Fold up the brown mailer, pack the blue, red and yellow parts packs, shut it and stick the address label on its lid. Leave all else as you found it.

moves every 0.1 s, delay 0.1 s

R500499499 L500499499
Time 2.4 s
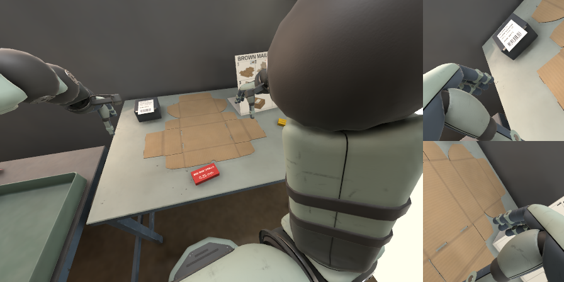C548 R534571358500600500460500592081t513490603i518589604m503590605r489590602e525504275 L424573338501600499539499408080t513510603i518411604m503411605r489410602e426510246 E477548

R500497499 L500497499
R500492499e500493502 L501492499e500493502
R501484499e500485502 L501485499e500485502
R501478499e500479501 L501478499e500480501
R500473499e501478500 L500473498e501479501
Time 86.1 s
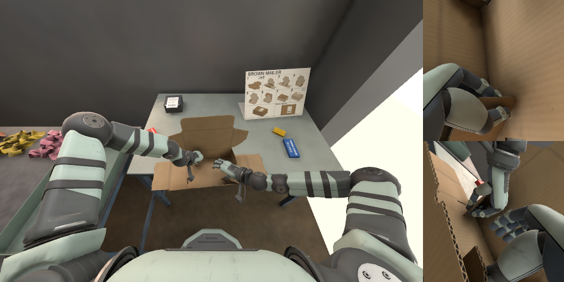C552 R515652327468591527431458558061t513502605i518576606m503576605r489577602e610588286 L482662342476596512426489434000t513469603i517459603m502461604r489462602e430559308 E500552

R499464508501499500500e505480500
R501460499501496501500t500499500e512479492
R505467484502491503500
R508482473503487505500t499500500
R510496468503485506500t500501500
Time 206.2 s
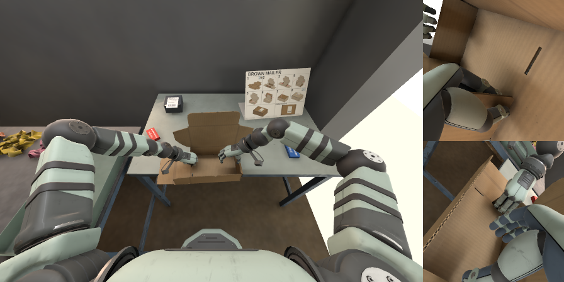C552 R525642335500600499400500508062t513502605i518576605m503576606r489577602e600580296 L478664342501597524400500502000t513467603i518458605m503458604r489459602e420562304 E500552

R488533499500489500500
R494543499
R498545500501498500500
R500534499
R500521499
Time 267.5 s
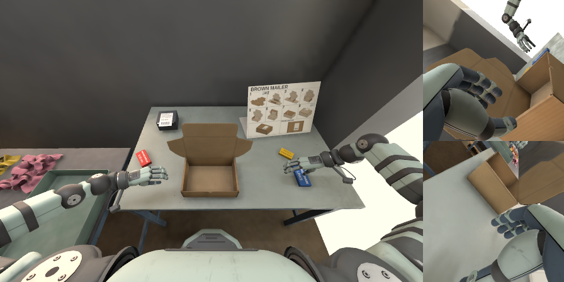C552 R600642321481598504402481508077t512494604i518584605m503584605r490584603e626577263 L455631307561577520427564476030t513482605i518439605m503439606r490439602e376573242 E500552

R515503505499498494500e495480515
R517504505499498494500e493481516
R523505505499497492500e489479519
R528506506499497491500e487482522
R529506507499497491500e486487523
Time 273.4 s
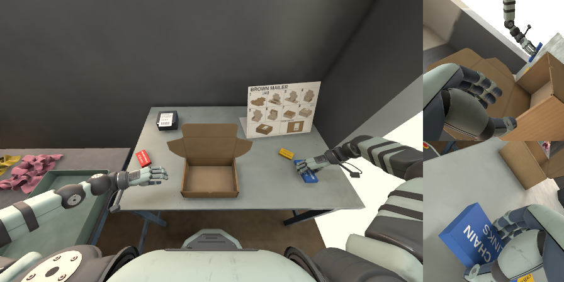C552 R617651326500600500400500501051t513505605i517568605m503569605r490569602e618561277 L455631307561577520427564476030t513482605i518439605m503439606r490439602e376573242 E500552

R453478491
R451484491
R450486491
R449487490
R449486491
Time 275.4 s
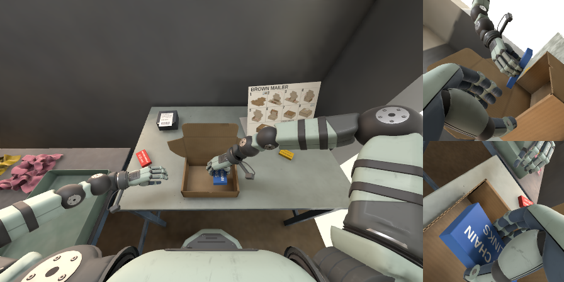C552 R510635318501600500400501500051t513505605i517568605m503569605r490569602e589548301 L455631307561577520427564476030t513482605i518439605m503439606r490439602e377573242 E500552

R452501500
R471500499
R491499499
hold
R503498499
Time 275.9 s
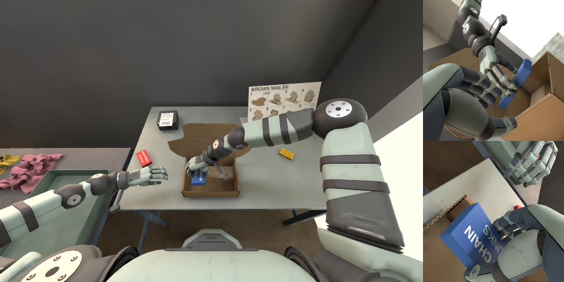C552 R491637318501600500400501500051t513505605i517568605m503569605r490569602e572550307 L455632307561577520427564476030t513482605i518439605m503439606r490439602e378573242 E500552

hold
R500499499
R501500499
R502500499
hold
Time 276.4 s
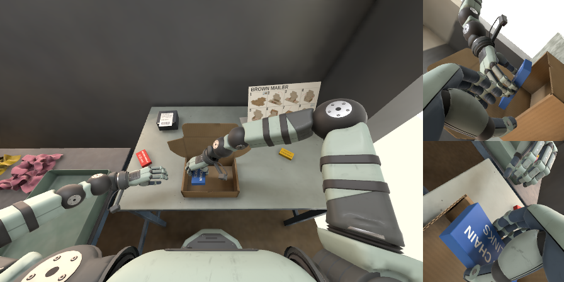C552 R491637318500600500400500500051t513505605i517568605m503569605r490569602e572550307 L455631307561577520427564476030t513482605i518439605m503439606r490439602e377573242 E500552

hold
R501499499
hold
R501506502t499515499i501491499m500496498
R501519506e497518505
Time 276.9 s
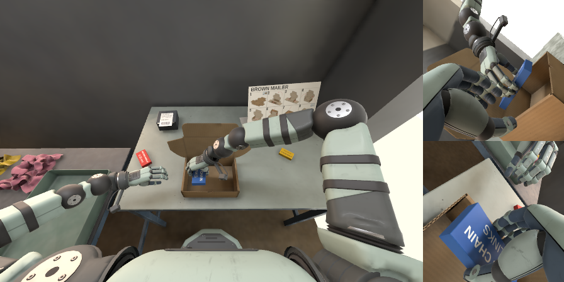C552 R491637319500600500400500500051t513505605i517568605m503569605r490569602e572550307 L455631307561577520427564476030t513482605i518439605m503439606r490439602e377573242 E500552

R501530508
R501534507
R501534504
R501534501
R501527499
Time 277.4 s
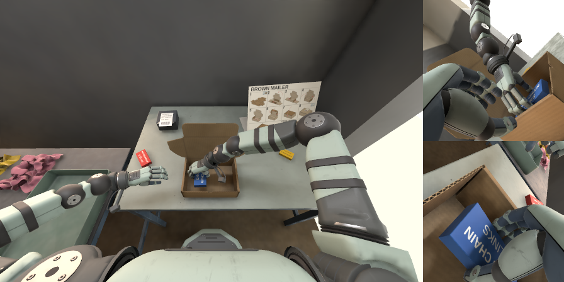C552 R491654322500600500400500500051t512505605i518568605m503569604r490569602e569561310 L455631307561577520427564476030t513482605i518439605m503439606r490439602e377573242 E500552

R501517498
R501510499
R501507500
R501505499
hold
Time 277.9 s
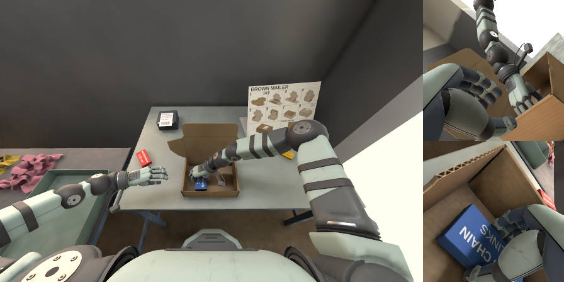C552 R491662322500600500400500500051t512505605i518568605m504569604r490569602e567568311 L455631307561577520427564476030t513482605i518439605m503439606r490439602e377573242 E500552

hold
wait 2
Rt501516499i499491499m500496500
hold
hold
R501499499t500508500i500495500m500498500r500499500
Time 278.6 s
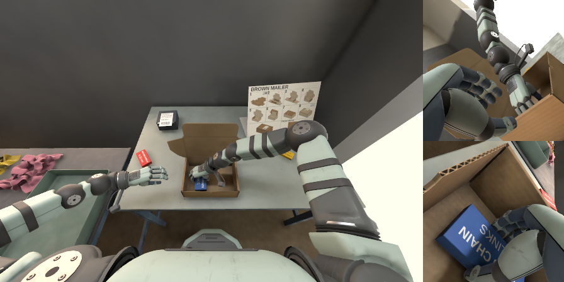C552 R491663322500600501400500500050t512505605i518568605m503569604r490569602e567569311 L455631307561577520427564476030t513482605i518439605m503439606r490439602e377573242 E500552

Rt499500500i501500500m500500499r501500500
Rt500499500m500501500r500501500
Ri500501500r500501500
R501499499t500499500i500501500m500501500r500502500
Ri500502500m500501500r500502500
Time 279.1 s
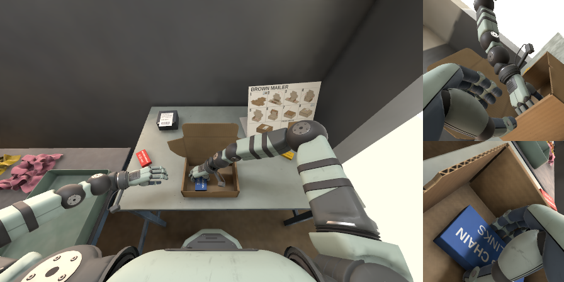C552 R491663322500600501400500500055t512503605i518570605m503570604r490571602e567569311 L455631307561577520427564476030t513482605i518439605m503439606r490439602e377573242 E500552

Rt500495500i500505500m500505500r500505500
Rt500494500i500508500m500508501r500508500
Ri499508500m500508501r500507500
hold
Rt501501500
Ri500501500
Rt501502499
hold
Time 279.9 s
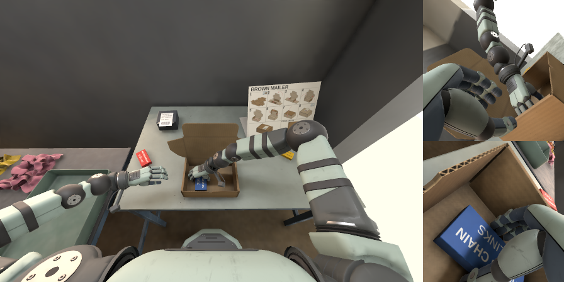C552 R491663322500600501400500500069t512498605i517579605m503579605r490579602e567569311 L455631307561577520427564476030t513482605i518439605m503439606r490439602e377573242 E500552

hold
R501481499
R501462497e511475497
R501453494
R502455490
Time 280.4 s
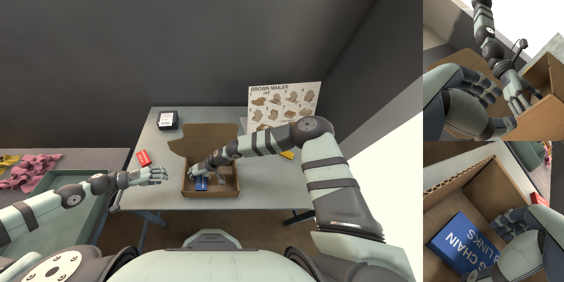C552 R491655322500600501400500501068t513499604i518579605m503579605r490579602e569563310 L455631307561577520427564476030t513482605i518439605m503439606r490439602e377573242 E500552

R501455489
R501459489
R501474492
hold
R501499499
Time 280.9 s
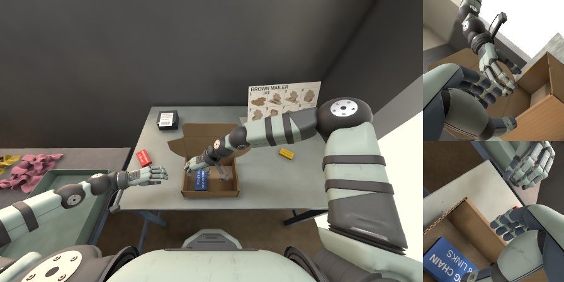C552 R491634317500600501400500501068t513499604i518579605m503579605r490579602e573548306 L455631307561577520427564476030t513482605i518439605m503439606r490439602e377573242 E500552

hold
R503499499500501500500t500499500i500501500m500501500r500502500 L500500500t500501500i500499500m500499500r500499500
R517498499500508500500t500497500i500504500m500504500r500504500 L496501504499499502500t500505500i500495500m500495500r500495500
R533498499500515500500 L492502509498498504500t500508500i500492500m500492500r500492500
R541498499500518500500i500502500e539501487 L490502512498497506500t500511500i500490500m500490500r500490500
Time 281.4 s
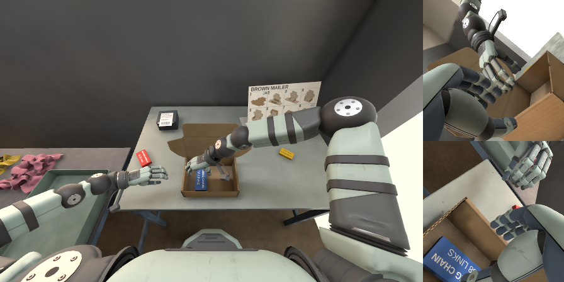C552 R494634317500600500400500505070t513498604i518581605m503580605r490581602e576547305 L454632308560577519427563475033t512483605i518438605m503438606r490437602e377573242 E500552

R542499499500518500500e539502485 L489503512497497506500t500511500i500489500m500489500r500489500
R540499499500518500500 L489504512497498505500t500512500i500489500m500489500r500489500
R540498499500519500500 L488504513498498505500t500512500i500489500m500489500r500489500
R540498498500519500500 L488503512498497506500t500512499i500489499m500489499r500489500
R540498499500519500500 L488503511497497506500i500494500m500491500r500491500
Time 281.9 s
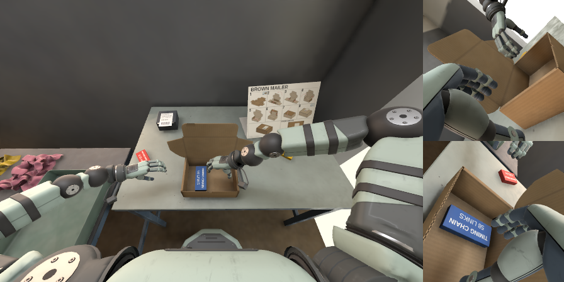C552 R515634317500600500408500538075t513496604i518583605m503583605r490583602e595547297 L447634315552584518422555469067t512500605i518421606m503421606r490421602e377574244 E500552

R541499499500518500500 L489503512497497505500i500496499r500495500
R541499499500518500500 L489503512498498505500
R540498499500518499500 L489503512498498506500
R540498499500519499500e526508471 L489504512497497506500
R540499500501519500500 L489504512497497505500
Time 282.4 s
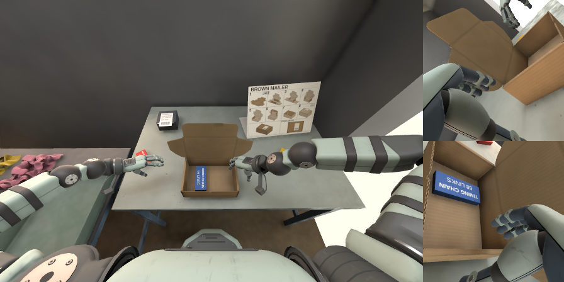C552 R536633317500600500426500567075t513496604i518583605m503583605r490583602e612548282 L440637322542589516419545463080t512508604i518416606m503412606r489412602e377575247 E500552

R540499501501519500500 L489503512498498505500i500496499
R539500503500518499500 L488503512498498506500
R537501505500518499500 L488503513497497506500
R535502510500519500500 L488504513497497505500
R533504515500519500500 L488504512498497505500
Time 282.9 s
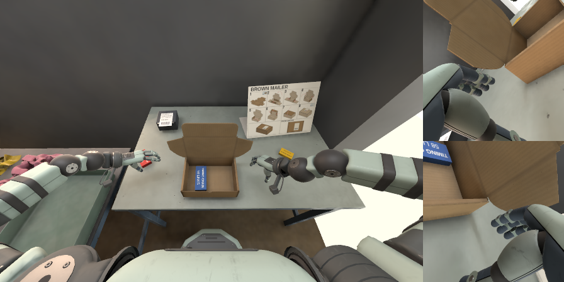C552 R556633318500600500453500588075t513496604i518583605m503583605r490583602e623554266 L434639329532594513417535457080t512508604i518413605m503412606r489412602e378576252 E500552

R532505519500518499500 L489504512498498505500
R531506521500518499500 L489503512497498506500
R529507523500519500500 L488504512497497506500
R528508525500519500500 L488504512498497505500
R528507526501518500500 L488504512498498505500
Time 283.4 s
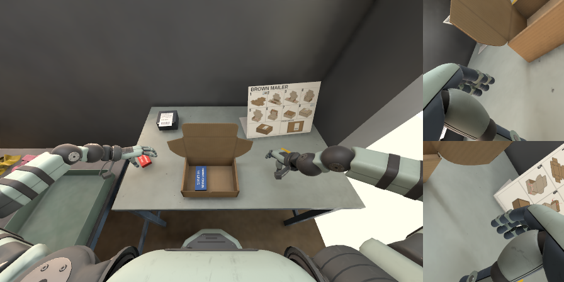C552 R573636328500600500486500599075t513496604i518583605m503583605r490583602e624556264 L427642336523597510416524452080t512508604i518413605m503412606r489412602e380578258 E500552

R528507525501518500500 L489503512497498505500
R528508525500519500500 L489503512497497506500
R528508526500519500500e490500519 L488504512498497506500
R528508526501518499500 L488504512498498505500
R528508525501518499500 L488504512497498505500
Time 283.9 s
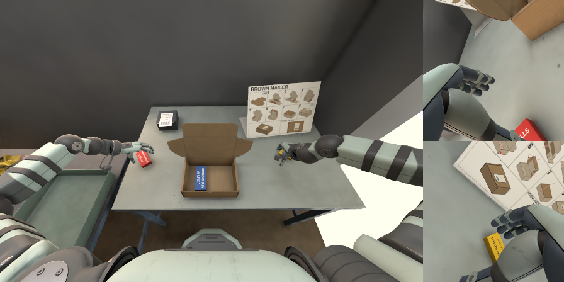C552 R588641342499600500520500598075t513496604i518583605m503583605r490583602e620554273 L420644342513599506416514447080t512508604i518413605m503412606r489412602e382578265 E500552

R528507525500519500500 L489503512498497506500
R528507526500519500500 L489503512498497506500
R528508526501518500500 L488504512497497505500e511503517
R525507523501517500500 L489503512498498505500e511503517
R516504514500511500500 L494502506
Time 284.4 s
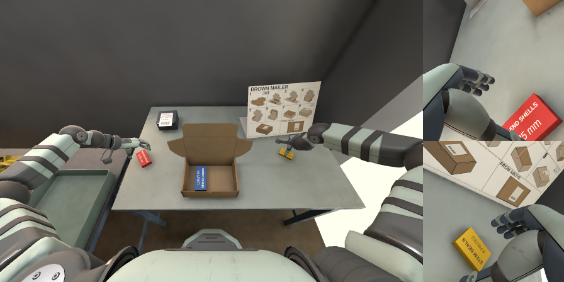C552 R603645356500600500552500585075t513496604i518583605m503583605r490583602e613556284 L413647349503600502418503443080t512508604i518413605m503412606r489412602e386579273 E500552

hold
hold
L500498498
hold
R501502500 L501501500499500500500
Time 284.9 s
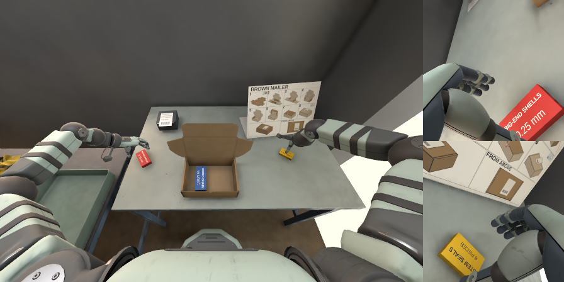C552 R607646360500600500560500580075t513496604i518583605m503583605r490583602e610557287 L412647351500600501418501442080t512508604i518413605m503412606r489412602e388579275 E500552

R501510500 L501510499499499500500
R501519499 L500518497
R500523499500501500500 L499523497
R500523499 L500523497
R500522499 L500523498
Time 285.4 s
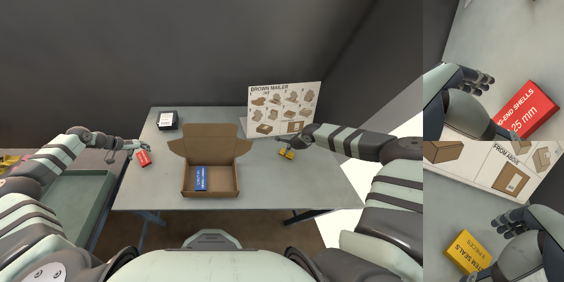C552 R608653360500600500560500580075t513496604i518583605m503583605r490583602e608560289 L411654350500600500419500442080t512508604i518413605m503412606r489412602e388581276 E500552

R500522499 L500522499
R500518499 L500518499
R500513499 L501512499
R501506499 L500506498
hold
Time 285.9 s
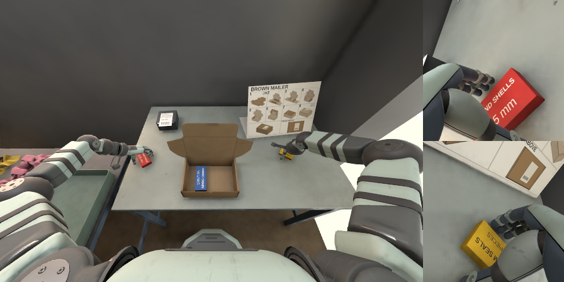C552 R608663360500600500561500579075t513496604i518583605m503583605r490583602e606566292 L411664350500600500419500442080t512508604i518413605m503412606r489412602e390585277 E500552

hold
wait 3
L501499500
hold
L501499500
hold
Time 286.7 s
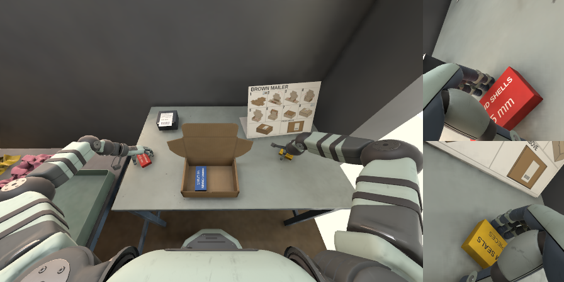C552 R608664360500600500561500579075t513496604i518583605m503583605r490583602e606567292 L411665350500600500419500442080t512508604i518413605m503412606r489412602e391586278 E500552

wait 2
Rt500505500i500497500m500497500r500497500 Lt500494501i500503501m500502500r500503500
Rt500507500i500495500m500495500r500495500 Lt500493501i500505501m500504500r500505500
Rt500507500m500495500 Lt500493500i500504500
Rt500506500i500496500m500495500r500495500 Lt500496500i500503500m500504500r500505500
Rt500507500i500496500m500495500r500495500 Lt500496500i500503500m500504500r500505500
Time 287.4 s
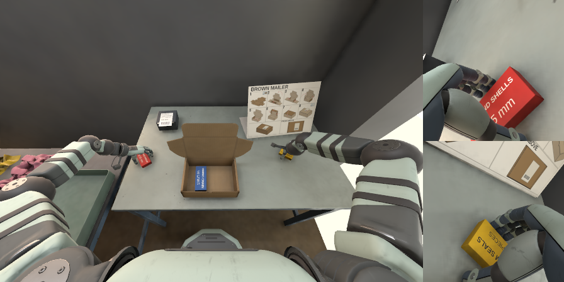C552 R608664360500600500561500579064t513502604i518579605m503579605r490579602e606567292 L411665350500600500419500442072t513502605i518418606m503416606r490416602e391586278 E500552

Rt500507500i500495500m500495500r500495500 Lt500495500i500504500r500505500
Rt500506500i500496500m500495500r500495500 Lm500504500r500505500
Rt500505500i500495500m500495500r500495500 Lt500496500i500503500m500504500r500505500
Rt500504500i500495500m500495500r500495500 Lt500495500i500503500m500504500r500505500
Rt500504500i500495500m500495500r500495500 Li500504500m500504500r500505500
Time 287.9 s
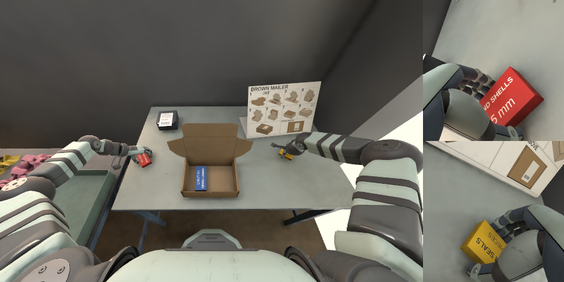C552 R608664360500600500561500579049t513511604i517572605m503572605r490572602e606567292 L411665350500600500419500442061t513496605i517422606m503421606r490424602e391586278 E500552

Rt500504500i500495500m500495500r500495500 Lt500496500m500504500r500505500
Rt499499500i500495500m500495500r500495500 Lt500496500i500503500m500505500r500505500
Rt499500500i500499500m500499500r499500500 Lt500496500i500503500m500505500r500505500
Rt500507499i500498499r500499500 Lt500501500i500504500m500505500r500499500
Rt501516498i500495499m500499499r500499500 Lm500505500r500499500
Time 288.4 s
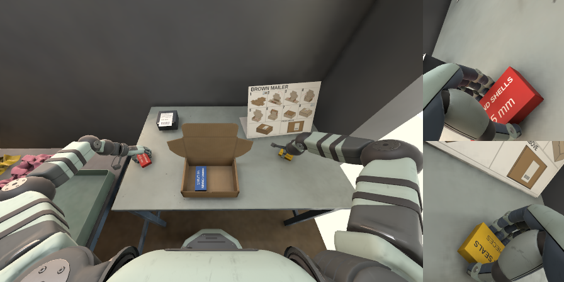C552 R608664360500600500561500579043t513511604i517566606m503566605r490566602e606567292 L411665350500600500419500442051t513491605i517427606m503428606r490430602e391586278 E500552

Rt501519497i500492499m500496499r500497500 Li500504500m500501500
Rt501517497m500495499 Li500504500
Ri500490499m500493499 Li500504500
Rt500516497 Lt500494500i500502500m500503499r500501500
Rm500494499r500496499 Lt501486499i500505499m500505499r500502500
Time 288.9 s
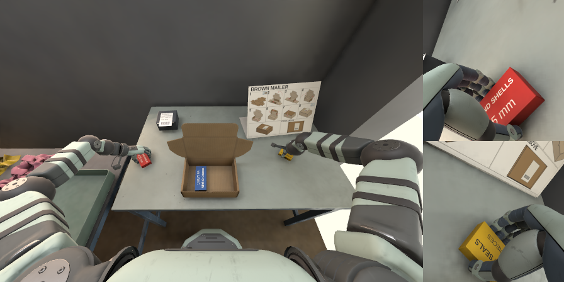C552 R608664360500600500561500579040t514514604i517567605m503567605r489566602e606567292 L411665351500600500419500442050t512494605i517431606m503430606r490429602e391586278 E500552

Rt500517497 Lt501481498i500508499m500506499
Lr500502500
Lt501482498i500511499m500508499r500503500
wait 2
R499478498500498500500 L500483499i500510499
R498458496500496500500e512477486 L501467498
R495455491501490500500e517477479 L504459494e492487492
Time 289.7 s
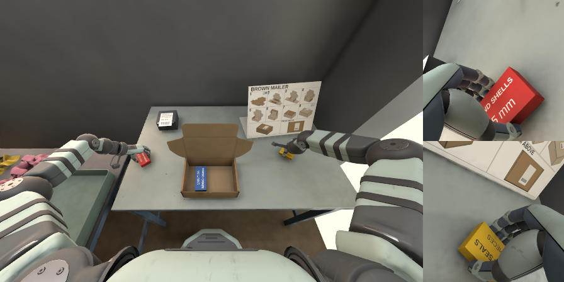C552 R607658360500600500559500581040t514514604i517566605m503566605r489566602e607565291 L411661350500600500419500442047t513491605i518432605m503432606r489431602e390584277 E500552

R493468486500484500500e518482476 L509462489500501500500
R491480485500481500500e516489478 L515469483500503500500
R490488487500480500500e515496479 L521476479500505501500
R490493486500480500500 L524482476500506500500
R490493486500480500500 L525484475500506500500
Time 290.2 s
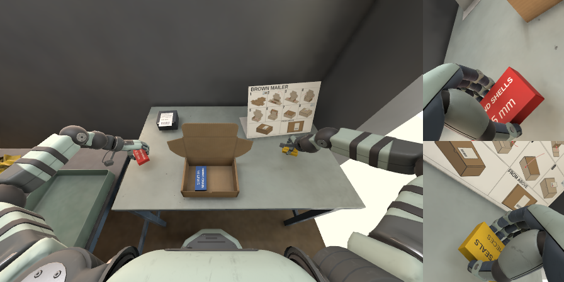C552 R603645354500600501532499595040t514514604i517566605m503566605r489566602e617556279 L419645343500600500416500446047t513491605i518432605m503432606r489431602e385578270 E500552

R490493486500481500500 L526486473500506500500
R489494486500481500500 L526487473500506500500t499481498m501507499
R489496485499480500500 L526488473500506500500
R490496486499480500500 L526488474500506500500
R490496486500481500500t499517497 L527489475500507500500
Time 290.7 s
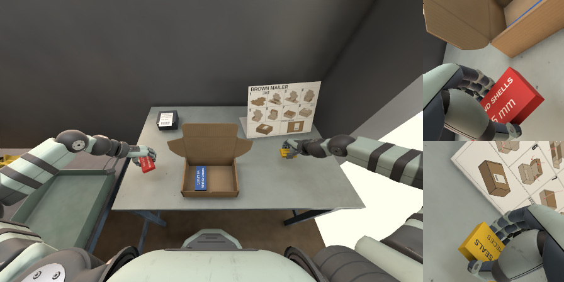C552 R597643347500600500496500600040t514514604i517566605m503566605r489566602e623557269 L432638330499600501411500455047t513491605i518432605m503432606r489431602e381575263 E500552

R490495486500481500500 L529490476500507499500
R489496485500480501500 L531491479500506499500
R489496485500480501500 L533493482500506500500
R490496486500481500500 L535495487500507500500
R490496486499481500500 L537497491500507500500e510507523
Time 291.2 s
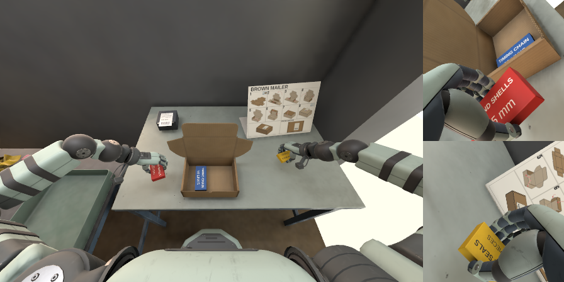C552 R591641340500600501461499592040t513514604i517566605m503566605r489566602e626558262 L448634319500600501406500466047t512491605i518432605m504432606r489431602e381574263 E500552

R490496486499480500500e502502496 L538500496500506500500
R489495486500480500500 L539502498500506500500
R490496486500481500500 L539502499500506500500
R489495486500481500500 L538502500500506500500
R489495485500480500500 L538502500500506499500
